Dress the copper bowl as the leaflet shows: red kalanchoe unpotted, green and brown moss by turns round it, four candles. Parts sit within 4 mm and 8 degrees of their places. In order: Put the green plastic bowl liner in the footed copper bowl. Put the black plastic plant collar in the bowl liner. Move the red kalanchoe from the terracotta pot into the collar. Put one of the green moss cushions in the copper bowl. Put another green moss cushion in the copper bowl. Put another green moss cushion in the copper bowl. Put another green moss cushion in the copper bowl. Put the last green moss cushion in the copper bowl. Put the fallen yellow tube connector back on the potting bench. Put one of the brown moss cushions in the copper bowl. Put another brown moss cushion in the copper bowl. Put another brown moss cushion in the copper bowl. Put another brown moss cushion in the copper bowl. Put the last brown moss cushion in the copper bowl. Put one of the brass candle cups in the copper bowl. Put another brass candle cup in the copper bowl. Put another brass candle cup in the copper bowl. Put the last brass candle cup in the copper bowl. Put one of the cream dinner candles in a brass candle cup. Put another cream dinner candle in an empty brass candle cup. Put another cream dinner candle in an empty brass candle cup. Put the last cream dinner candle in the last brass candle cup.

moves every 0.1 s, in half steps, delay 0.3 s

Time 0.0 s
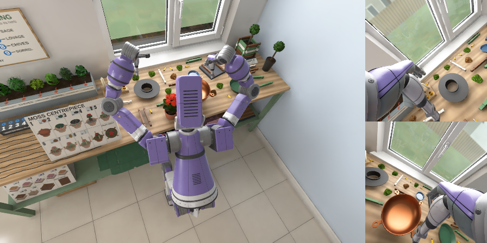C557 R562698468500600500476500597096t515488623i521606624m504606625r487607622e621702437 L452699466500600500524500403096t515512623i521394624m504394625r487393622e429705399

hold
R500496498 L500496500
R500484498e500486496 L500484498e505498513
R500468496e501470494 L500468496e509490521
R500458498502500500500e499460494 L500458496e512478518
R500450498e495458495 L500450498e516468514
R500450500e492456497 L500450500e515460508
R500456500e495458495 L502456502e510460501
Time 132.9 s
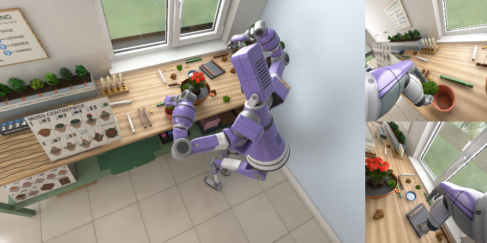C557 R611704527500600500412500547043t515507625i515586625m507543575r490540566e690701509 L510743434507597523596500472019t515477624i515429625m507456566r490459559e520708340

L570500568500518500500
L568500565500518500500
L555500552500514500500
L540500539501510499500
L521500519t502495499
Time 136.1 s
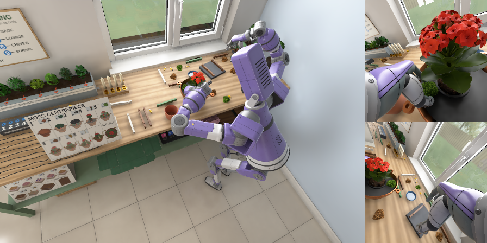C557 R611704527500600500412500547043t515507625i515586625m507543575r490540566e690701509 L541758468512597521586500450027t515482624i515424625m507456567r490459560e519716379

Lr500500502
hold
Lm500500501
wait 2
L500496500
L500478497
L499456496
L490442484e495464486
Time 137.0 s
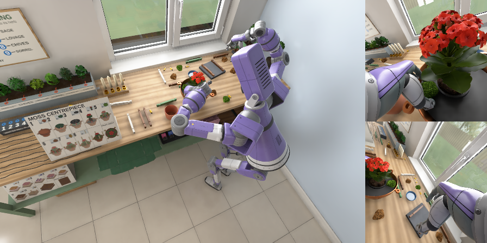C557 R611704527500600500412500547043t515507625i515586625m507543575r490540566e690701509 L541758468512597521586500450033t515486624i515420625m507456574r490460566e519716379

L485442473e494462473
L484454471
L486468477
L492484488
hold
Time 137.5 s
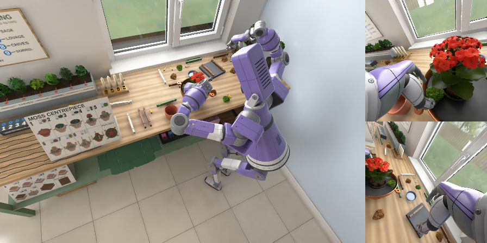C557 R611704527500600500412500547043t515507625i515586625m507543575r490540566e690701509 L540747464512597521586500450033t515486624i515420625m507456574r490460566e518710376

hold
L487486471497502503500
L472472441496506504500
L464462421496508504500
L461458413493508504500e504476402
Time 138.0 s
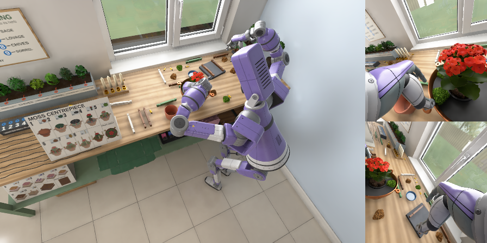C557 R611704527500600500412500547043t515507625i515586625m507543575r490540566e691701509 L538742461512597521586500449033t515486624i515420625m507456574r490460566e517708372

L458456410493508504500e512474400
L458458413493508504500
L458458413493508504500
L458456410493508504500
L460456411493508504500
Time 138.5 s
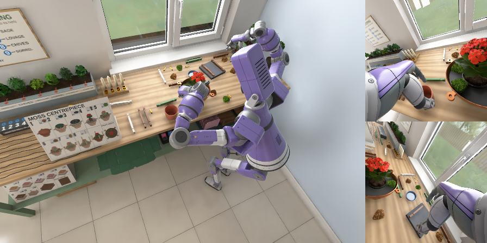C557 R611704527500600500412500547043t515507625i515586625m507543575r490540566e690701509 L528732440509598516583501444033t515486624i515420625m507456574r490460566e518703349

L460458414493508504500
L457456411494508506500
L457456408493508504500
L457458408491510505500
L457458411491510505500
